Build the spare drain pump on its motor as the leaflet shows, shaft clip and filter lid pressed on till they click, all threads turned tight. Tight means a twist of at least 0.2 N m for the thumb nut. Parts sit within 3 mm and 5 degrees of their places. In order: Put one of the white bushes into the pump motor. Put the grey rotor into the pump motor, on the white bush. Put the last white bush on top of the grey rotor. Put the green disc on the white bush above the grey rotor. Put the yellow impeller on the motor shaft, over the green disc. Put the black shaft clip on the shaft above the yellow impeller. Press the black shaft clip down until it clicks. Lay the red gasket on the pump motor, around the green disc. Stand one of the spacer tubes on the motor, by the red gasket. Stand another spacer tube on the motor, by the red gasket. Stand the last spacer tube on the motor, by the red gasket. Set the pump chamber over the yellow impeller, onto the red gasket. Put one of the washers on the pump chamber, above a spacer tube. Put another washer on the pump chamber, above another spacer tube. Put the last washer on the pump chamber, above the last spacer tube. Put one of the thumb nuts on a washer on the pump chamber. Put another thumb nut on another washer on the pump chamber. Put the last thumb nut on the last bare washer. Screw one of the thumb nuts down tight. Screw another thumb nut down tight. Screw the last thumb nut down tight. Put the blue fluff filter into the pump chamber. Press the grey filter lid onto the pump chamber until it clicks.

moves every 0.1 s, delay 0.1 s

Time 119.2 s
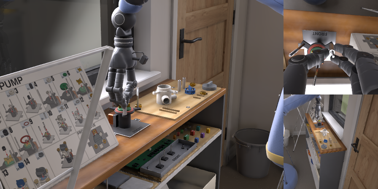C519 R485612574498600493448493415006t500485677i515517679m485510677e558497658

Ri500501500m500506501
Rm500505501
Ri500498499
hold
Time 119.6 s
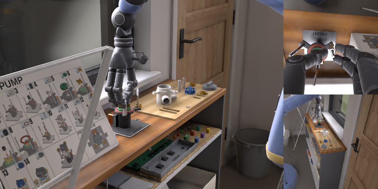C519 R485612574498600493448493415014t500481677i515519679m485517678e558497658

R500498499
R500495499
R500490499
R501487498
R501482498
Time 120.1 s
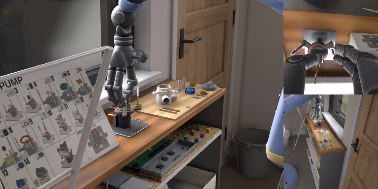C519 R485610574498600493448493415014t500481677i515518678m485518678e558496658

R500476498e506487497
R500475498e507486496
R500479499e505490497
R500488499e503496499
